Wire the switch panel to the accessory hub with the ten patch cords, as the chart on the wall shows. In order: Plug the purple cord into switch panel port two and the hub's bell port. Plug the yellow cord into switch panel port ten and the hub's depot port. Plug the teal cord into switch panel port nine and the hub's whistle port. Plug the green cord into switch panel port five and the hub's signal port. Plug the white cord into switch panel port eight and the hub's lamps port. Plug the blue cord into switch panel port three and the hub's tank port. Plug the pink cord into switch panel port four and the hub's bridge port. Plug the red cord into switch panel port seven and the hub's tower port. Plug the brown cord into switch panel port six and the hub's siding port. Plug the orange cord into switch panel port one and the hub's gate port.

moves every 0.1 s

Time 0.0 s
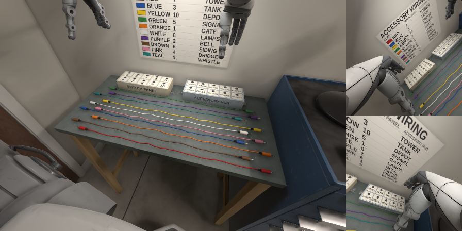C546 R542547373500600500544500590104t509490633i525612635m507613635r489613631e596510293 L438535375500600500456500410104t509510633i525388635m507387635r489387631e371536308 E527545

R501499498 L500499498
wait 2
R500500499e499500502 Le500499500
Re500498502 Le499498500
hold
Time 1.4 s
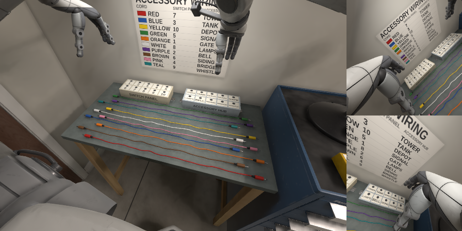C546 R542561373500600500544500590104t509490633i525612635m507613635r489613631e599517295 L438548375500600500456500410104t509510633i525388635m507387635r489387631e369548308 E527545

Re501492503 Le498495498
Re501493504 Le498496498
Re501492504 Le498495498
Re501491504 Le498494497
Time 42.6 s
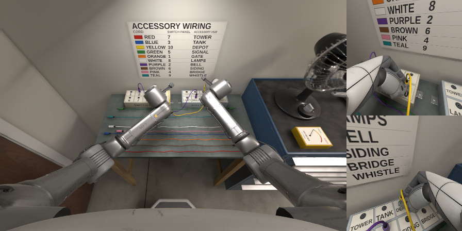C554 R549659411461586532562499578000t517540634i518561636m507549568r488547560e581629292 L487659399539586533564500423000t517460634i517439636m507451568r489453560e434630291 E500554

R500500499t500499500i501500500 L500501499t500501500i499500500
R500499499499500500500i500501500 L500499499i500499500
hold
R500497497t500500499i500501500 L499496497t500500499e497497503
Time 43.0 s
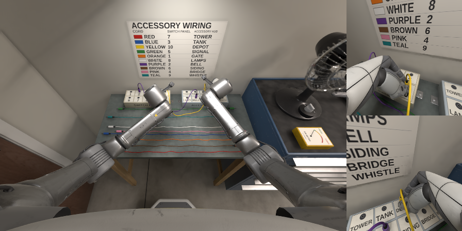C555 R549659410461586531562500578002t516538634i518563637m507549568r488547560e581629291 L487659398539586532564499423002t516463634i517437636m507451568r489453560e434630289 E500554

R501493496t500499500i500501500 L498491496t500501500i500499500
R503487496t500496500i500505499m500500502r500499502 L495483495t500503500i500497499
R504481495i499504498r500498505 L492476493t500502500
R506477493499499498500t500499500i499502499m500498507r500499506 L489470492499501503500m500500502r500501503
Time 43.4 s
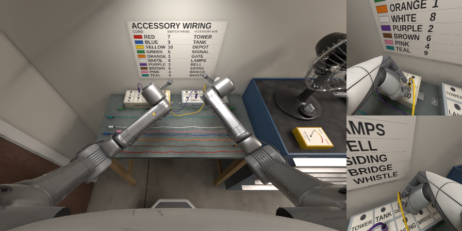C555 R550655409461586531562500578006t516535634i518566636m507549569r488546561e583629290 L486654396539586532564500423005t516464634i517435636m507451568r489453560e431629289 E500554

R507474492498498494500i499499500m500497507r501499506 L485466491498502506500m500503505r500501505e487491511
R507472492496496489500m500499507r501499505 L480466491496504511500i499500500m499500506r500501506e483486515
R506472492495495486500m499500505r501498504 L476469490495506515500i500501500m500502506r500501506e483483517
R507473489494494484500m499501504r500499503 L471477490494506516500t500500501i500501500m500500507r500501505e480483515
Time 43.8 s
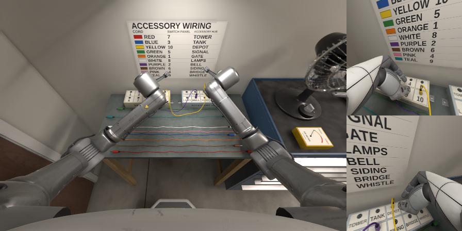C555 R553643405472592526558495582005t516535634i517566636m507547577r489544570e587625294 L477639392527593526559505420005t516464634i517433635m507453574r489455567e424625294 E500554

R508476486493494483500 L467484489494506517500m500500506r500502504
R510483482493494483500 L464491488494506517500r500501503
R511489478494494483500 L463497488493506517500
R512496476494494483500e517492501 L463501487493506518500m500500501
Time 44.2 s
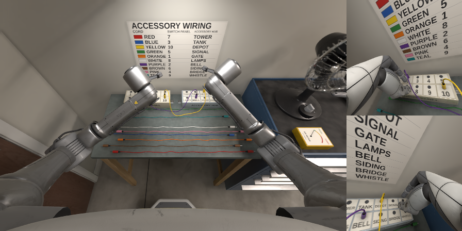C555 R559636398494598516548488587005t516535634i517566636m506547580r489543571e593621296 L461635386505599516550511414005t516464635i517434635m507453579r489456571e413620296 E500554

R514500476493494483500 L464502487494506517500
R514502476493494483500 L463502488494506517500e473487499
R513504476493494483500 L463503488494506517500e473486498
R513505476493494483500 L463503487494506517500e475486497
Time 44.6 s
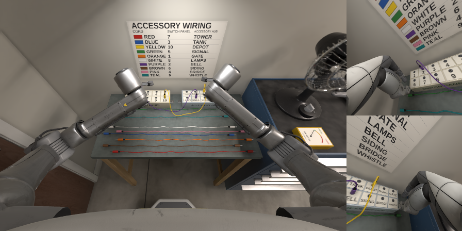C555 R566637388518598508537485592005t516535634i517566636m506547580r489543571e600619295 L444636381481598508538515409005t516464635i517434635m507453580r489456571e401615294 E500554

R513506475493494483500 L464504487493506517500
R513509476493494483500 L464503487494506517500
R513514478494494483500 L464503487494506516500
R509519482494494483500 L465507487494506516500
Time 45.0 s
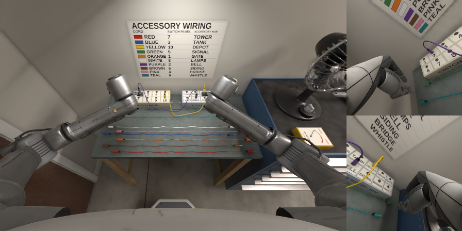C555 R573641378542591503524486596005t516535634i517566636m506547580r489543571e606618291 L428638375458591502526514404005t516464635i517434635m507453580r489456571e391610291 E500554

R506524486493495483500 L466512487494506517500e480488492
R503528491493495484500 L472521489494506517500e486492494
R501529496494494484500 L480531493494506516500e496499497
R499530498494494484500 L490537495494505516500e506505501
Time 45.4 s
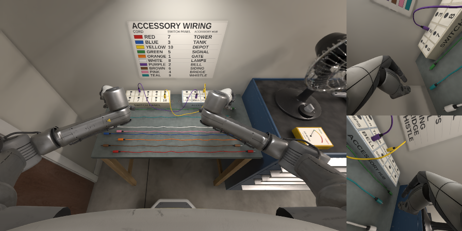C555 R575652374564577500513490599005t516535634i517566636m506547580r489543571e606618291 L415647371436577498514510401005t516464635i517434635m507453580r489456571e385607287 E500554

R498530499494494484500 L498539497495506517500
R499527499494494484500 L502535499495506517500
R499521499494494484500 L503530499494506516500
R498515498495495486500 L502521498495506513500
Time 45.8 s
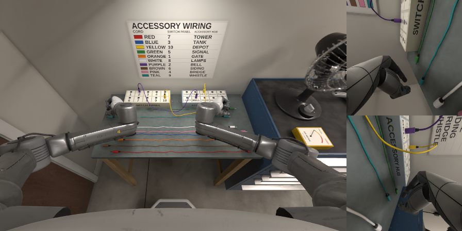C555 R575663374581558500502497600005t516535634i517566636m506547580r489543571e601619293 L413662370419558498504503400005t516464635i517434635m507453580r489456571e391611289 E500554

R499510498497496490500 L501513498497504510500
R499505498498497494500 L501506498498502506500
hold
hold
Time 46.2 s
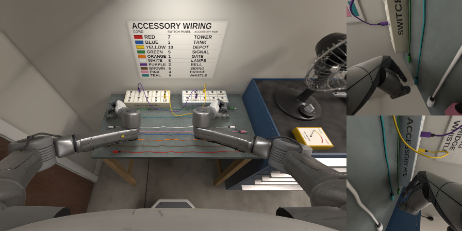C555 R575666373587549502498500600005t516535634i517566636m506547580r489543571e599620294 L414665370413550500500499400005t516464635i517434635m507453580r489456571e394612291 E500554

hold
R501506500 L500507500
R502513500e497501502 L500514500
R501517500 L501516500500499500500e508504503
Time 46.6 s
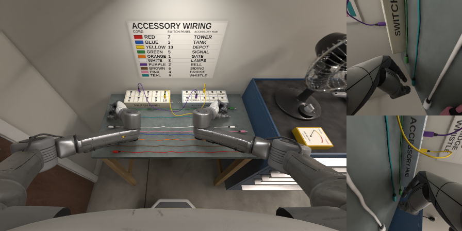C555 R575668374587550501498500600005t516535634i517566636m506547580r489543571e598620295 L414668370413550500500499400005t516464635i517434635m507453580r489456571e395613290 E500554

R501516500 L501515500
R501511499500499501500 L501511499501499500500
R500506498 L500507498
R500502498 L500502499500500500500
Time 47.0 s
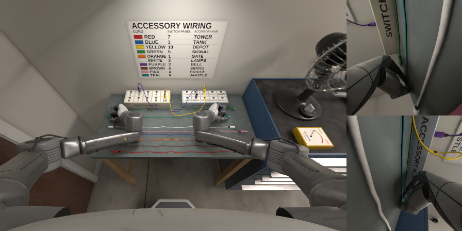C555 R576673374587550502497500600005t516535634i517566636m506547580r489543571e597621294 L414673370413550499502500400005t516464635i517434635m507453580r489456571e397615291 E500554

hold
R500501499500500500500
hold
Ri500499499
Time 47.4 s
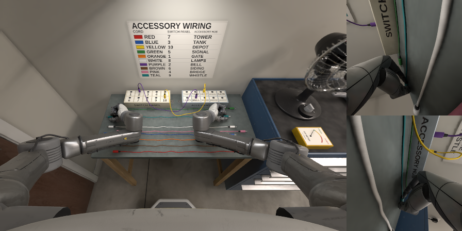C555 R575674374587550502497500600005t516535634i517567636m506547580r489543571e597621294 L414673371413550499502500400005t516464635i517434635m507453580r489456571e397615291 E500554

Rt500501500i500497499 Lt500497499i500501500
Rt501504500i501494500 Lt501494500i501504500
R500501499i501496500
Rt501505500i501495500 Lt501494500i501505500
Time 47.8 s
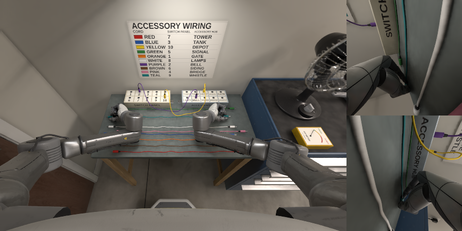C555 R575674374587550502497500600003t516536635i517564636m506547580r489543571e597621294 L414673371413550499502500400003t516463635i517435636m507453580r489456571e397615291 E500554

Rt501506500i501493500 Lt502492499i501507499
Rt500501500 Lt501496499i501504500
Rt501506498i501494498 Lt501490497i501508497m500500499r500500499
Rt501513496i502488495m500500497r500500497 Lt502483494i502514494m500500497r500500497
